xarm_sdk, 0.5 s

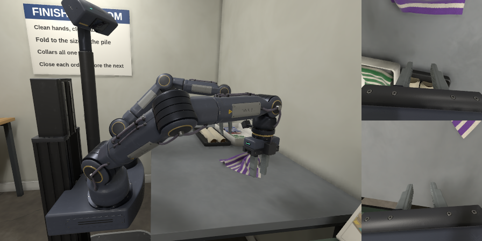R 569 -280 93, 0 0 -100, 96 27 -1, 35. L 618 138 109, 12 0 -99, -99 -5 -12, 36. Base. Camera 221 -826 401, 15 96 -22, 99 -15 1
right.set_servo_cartesian([569.2, -280.0, 93.4, -179.7, 0.1, 105.6])
right.set_gripper_position(267)
left.set_servo_cartesian([618.4, 138.4, 109.3, -173.2, -0.1, -86.9])
left.set_gripper_position(279)
base.move(0.0, 0.0, 0.0)

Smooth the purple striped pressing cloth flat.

right.set_servo_cartesian([606.3, -215.6, 77.6, -180.3, 0.0, 123.0])
left.set_servo_cartesian([586.6, 79.2, 87.2, -176.1, -0.3, -86.1])
base.move(-0.1, 0.1, 0.0)
